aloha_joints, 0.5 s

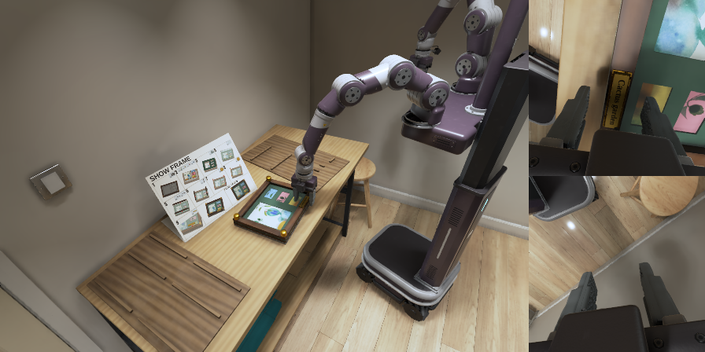R joints 18 9 7 135 1 29 -98, 314 -267 317, 1 0 -100, 98 -18 1, 50. L joints 59 58 33 63 -1 25 53, 287 572 56, 0 1 -100, 93 36 0, 60. Torso joints 837. Base. Camera -347 1212 870, 65 -46 -60, -63 -77 -9
[1.034, 1.006, 0.577, 1.106, -0.013, 0.441, 0.918, 0.64, 0.309, 0.161, 0.116, 2.358, 0.011, 0.499, -1.710, 0.54, 0.837, 0.000, 0.000, 0.000]

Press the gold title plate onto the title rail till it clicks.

[1.032, 0.767, 0.627, 1.293, -0.013, 0.443, 0.919, 0.64, 0.311, 0.161, 0.117, 2.358, 0.012, 0.499, -1.713, 0.54, 0.837, 0.000, 0.000, 0.000]
